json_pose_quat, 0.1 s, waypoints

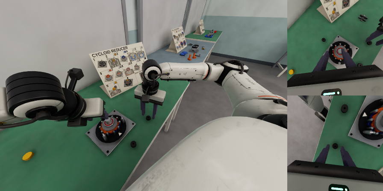R 373 -256 43, 0 0 -100, 86 52 0, 48. L 440 -37 129, 41 -22 -89, -48 -88 0, 54. Base. Camera 137 -49 464, 60 -44 -67, -59 -81 0
{"right": {"position": [0.373, -0.256, 0.043], "rotation": [0.002, -0.492, -0.871, 0.000], "gripper": 0.048}, "left": {"position": [0.440, -0.037, 0.129], "rotation": [0.059, 0.941, -0.241, 0.230], "gripper": 0.054}, "base": [0.000, 0.000, 0.000]}

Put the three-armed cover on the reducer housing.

{"right": {"rotation": [0.004, -0.496, -0.868, 0.002]}, "left": {"position": [0.446, 0.009, 0.153], "rotation": [0.050, 0.950, -0.212, 0.223], "gripper": 0.061}}
